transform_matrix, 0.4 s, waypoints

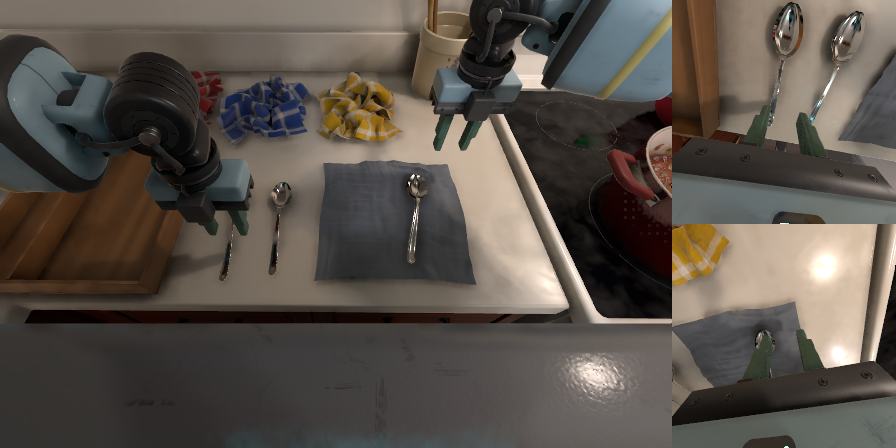R 549 -203 1008, 0 0 -100, 1 -100 0, 35. L 389 167 984, 0 0 -100, -1 -100 0, 37. Base. Head 0 57. Camera 151 0 1361, 54 0 -84, 0 -100 0
right matrix: 1.000 0.007 -0.005 0.549 0.007 -1.000 -0.004 -0.203 -0.005 0.004 -1.000 1.008; gripper: 0.035
left matrix: 1.000 -0.008 -0.002 0.389 -0.008 -1.000 0.001 0.167 -0.002 -0.001 -1.000 0.984; gripper: 0.037
base: 0.000 0.000 0.000
head: 0.000 1.001

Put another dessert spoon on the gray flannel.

right matrix: 1.000 0.007 -0.006 0.550 0.007 -1.000 -0.002 -0.203 -0.006 0.002 -1.000 1.006
left matrix: 1.000 -0.008 -0.002 0.388 -0.008 -1.000 0.001 0.167 -0.002 -0.001 -1.000 0.983
base: 0.000 -0.051 0.000
